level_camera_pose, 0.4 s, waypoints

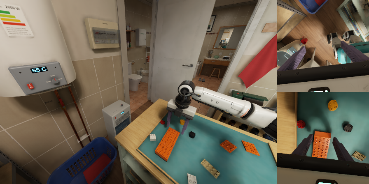R 216 443 374, 0 100 0, 78 0 -62, 73. L -330 176 -37, 0 100 0, 94 0 34, 128. Base. Head -20 29. Camera 500, 0 48 88, 100 0 0
R554611344500600500578500438073 L418544241500600500594500534128 B500500500 E500500

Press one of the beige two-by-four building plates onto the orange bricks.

R573609310500600500558500419073 E501500
